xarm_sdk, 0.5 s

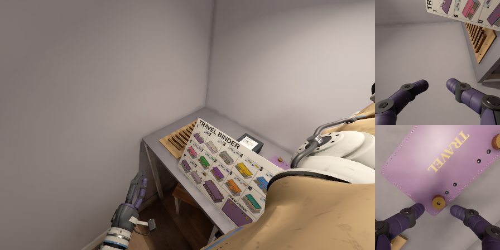R -14 -721 90, 0 0 -100, 60 -80 0, 34, tips 0 -26 146, 0 25 146. L 369 -109 229, 66 -75 0, 0 0 -100, 24, tips 0 20 146, 0 -20 146. Base. Head -40 39. Camera 78 -60 671, 59 -50 -63, -65 -76 0
right.set_servo_cartesian([-13.5, -721.4, 89.7, 179.8, 0.1, 36.6])
right.set_gripper_position(230)
right.move_thumb(0.0, -25.8, 146.2)
right.move_index(0.0, 25.0, 146.2)
left.set_servo_cartesian([369.5, -108.6, 229.0, -90.1, 0.1, -138.4])
left.set_gripper_position(159)
left.move_thumb(0.0, 20.3, 146.4)
left.move_index(0.0, -20.0, 146.4)
base.move(0.0, 0.0, 0.0)
head.move(-40.2, 39.0)

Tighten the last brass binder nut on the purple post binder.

right.set_servo_cartesian([-13.0, -687.6, 166.2, 179.9, 0.0, 36.6])
right.set_gripper_position(232)
right.move_thumb(0.0, -25.7, 146.3)
right.move_index(0.0, 25.8, 146.2)
left.set_servo_cartesian([369.2, -108.1, 229.0, -90.2, 0.1, -138.4])
left.set_gripper_position(161)
left.move_index(0.0, -19.9, 146.5)
base.move(-0.1, 0.0, 0.0)
head.move(-40.1, 39.0)
